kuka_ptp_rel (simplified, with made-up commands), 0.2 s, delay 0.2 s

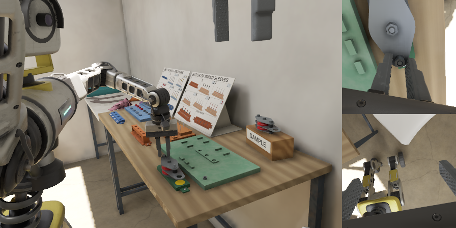R joints -23 147 50 76 -41 108 -148, 398 -243 1310, 0 0 -100, 0 -100 0, 110. L joints 104 73 -119 123 -95 75 128, 348 305 910, 0 1 -100, -98 20 1, 20. Torso joints 427. Base. Camera 246 -583 1308, 15 95 -27, 98 -18 -9

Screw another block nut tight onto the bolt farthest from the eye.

L: PTP_REL {A1 -0.12, A2 0.05, A3 0.15, A4 0.11, A5 -0.08, A6 0.08, A7 2.03}
L: GRIP(0.1)
